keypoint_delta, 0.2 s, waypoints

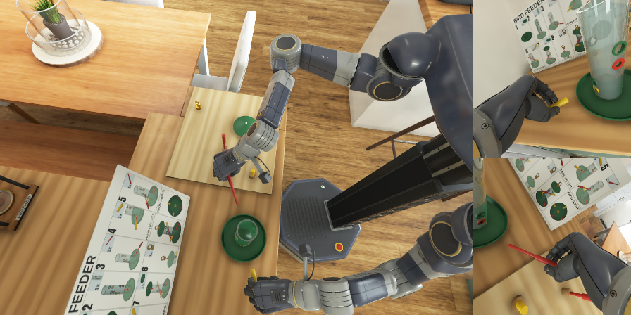R -9 743 275, 5 99 9, -94 8 -33, 8, tips 15 33 124, 21 57 125, 4 56 125, -12 51 122, -28 53 109. L 79 770 -46, -24 96 14, 96 21 21, 8, tips 15 -35 125, 21 -58 126, 4 -58 125, -12 -53 121, -28 -55 109. Base. Camera 829, 2 91 42, 100 -3 0

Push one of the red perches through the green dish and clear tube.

R492512509514499466530499474t500507498i500495498m500498499r500500500l500501500 L500500500493498498507502501t500492498i500504499m500502499r500500500l500500500 B500500500
